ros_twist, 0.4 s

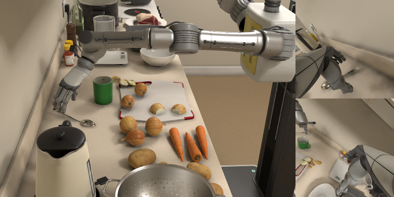R 582 -176 361, 0 0 -100, 100 0 0, 104, tips 9 -10 133, 25 112 135, 7 113 135, -11 113 131. L 896 281 62, 25 -8 -97, -45 -89 -4, 85, tips 10 0 134, 24 -101 136, 7 -101 135, -11 -101 131. Camera 700 1596 754, -8 -89 -46, -100 7 3

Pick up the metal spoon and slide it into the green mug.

right_twist: {linear: {x: 0.000, y: 0.000, z: 0.000}, angular: {x: 0.00, y: 0.00, z: 0.00}}
right_gripper: {position: 0.104}
right_thumb: {thumb_x: 0.000, thumb_y: 0.000, thumb_z: 0.000}
right_index: {index_x: 0.000, index_y: 0.000, index_z: 0.000}
right_middle: {middle_x: 0.000, middle_y: 0.000, middle_z: 0.000}
right_ring: {ring_x: 0.000, ring_y: 0.000, ring_z: 0.000}
left_twist: {linear: {x: 0.023, y: 0.005, z: -0.012}, angular: {x: 0.05, y: -0.13, z: -0.04}}
left_gripper: {position: 0.055}
left_thumb: {thumb_x: 0.005, thumb_y: -0.034, thumb_z: 0.001}
left_index: {index_x: 0.001, index_y: 0.032, index_z: 0.001}
left_middle: {middle_x: 0.000, middle_y: 0.035, middle_z: 0.000}
left_ring: {ring_x: 0.000, ring_y: 0.035, ring_z: 0.000}
